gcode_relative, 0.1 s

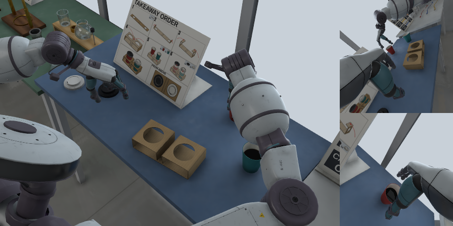R 929 -94 125, 0 -1 -100, 99 12 0, 119, tips 21 -14 152, 30 130 153, 5 130 154. L 616 242 149, 12 -14 -98, -59 79 -18, 53, tips 21 -8 153, 22 -108 155, 8 -54 93. Base. Camera 9 -501 1067, 54 42 -73, 62 -79 0

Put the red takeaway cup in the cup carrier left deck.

T1 G91 G1 X-0.2 Y-1.3 Z-4.0 A0.0 B0.0 C0.0 S117.0
T1 M100 (thumb) -0.7 6.7 1.2
T1 M100 (index) -0.1 -3.2 1.0
T1 M100 (middle) 0.0 -3.3 0.0
T2 G91 G1 X0.0 Y0.0 Z0.0 A0.0 B0.0 C0.0 S53.1
